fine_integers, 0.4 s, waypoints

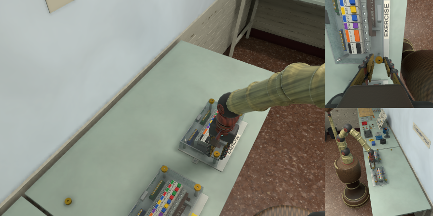R 334 -289 85, 0 -1 -100, -98 20 0, 33. Base. Camera 349 320 975, 22 -63 -74, -94 -33 0
33415,-28937,8511,19851,-24323,89,3339,0,0,0

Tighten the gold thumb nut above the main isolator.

33416,-29007,8467,28086,-13955,144,3339,-2,23,2
